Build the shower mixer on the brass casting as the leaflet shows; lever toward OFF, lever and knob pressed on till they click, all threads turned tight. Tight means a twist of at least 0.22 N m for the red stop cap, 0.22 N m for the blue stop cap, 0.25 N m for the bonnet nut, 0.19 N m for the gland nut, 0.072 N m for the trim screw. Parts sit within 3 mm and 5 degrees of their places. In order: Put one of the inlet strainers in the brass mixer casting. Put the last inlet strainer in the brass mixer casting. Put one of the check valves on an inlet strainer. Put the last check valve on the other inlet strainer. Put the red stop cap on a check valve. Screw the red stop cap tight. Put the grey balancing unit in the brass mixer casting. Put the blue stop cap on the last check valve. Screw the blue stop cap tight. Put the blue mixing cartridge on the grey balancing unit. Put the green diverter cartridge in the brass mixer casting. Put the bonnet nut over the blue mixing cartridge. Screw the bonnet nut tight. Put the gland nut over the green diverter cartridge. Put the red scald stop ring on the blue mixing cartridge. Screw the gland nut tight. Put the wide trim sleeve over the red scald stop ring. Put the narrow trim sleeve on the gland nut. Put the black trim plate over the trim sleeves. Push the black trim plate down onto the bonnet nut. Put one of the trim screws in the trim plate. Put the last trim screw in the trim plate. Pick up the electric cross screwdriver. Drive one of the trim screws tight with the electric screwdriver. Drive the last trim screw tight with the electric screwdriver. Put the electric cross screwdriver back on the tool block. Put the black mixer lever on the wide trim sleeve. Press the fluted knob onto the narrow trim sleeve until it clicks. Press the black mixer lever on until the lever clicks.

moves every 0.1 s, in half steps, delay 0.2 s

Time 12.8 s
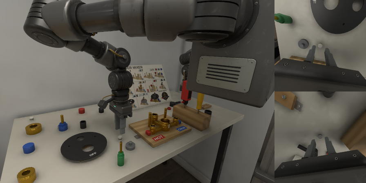C517 R583590478500600500481500402032e625489509 L486589388500600500443500582031e442491359

hold
hold
R499510502
R499522502
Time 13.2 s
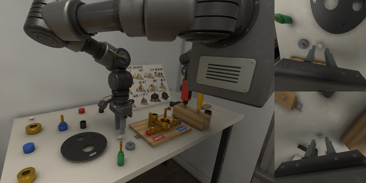C517 R583590478500600500481500402032e625489509 L486590388500600500444500583031e442491358

R499534502
R497538501e490524498
R500534500e488518497
R500522500e491514496
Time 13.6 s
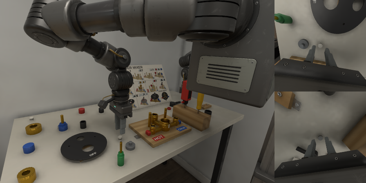C517 R583594478500600500481500402032e625492509 L486589388500600500444500583031e442491359

R500510500
R501504498500500500500
hold
R500498500500500500483
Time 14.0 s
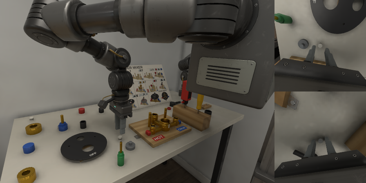C517 R583599478500600500481500402032e624495509 L486590388500600500444500583031e442491358

R500500500
hold
hold
R500500500500500500497
hold
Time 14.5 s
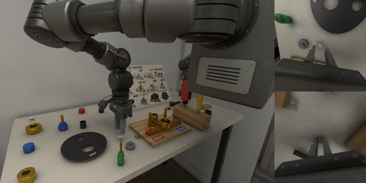C517 R583598478500600500481500402016e624495509 L486589388500600500444500583031e442491359

hold
R500478500
R498454499
R491422496500498500500
R482400492500494500500
R463392489500488500500e467418495
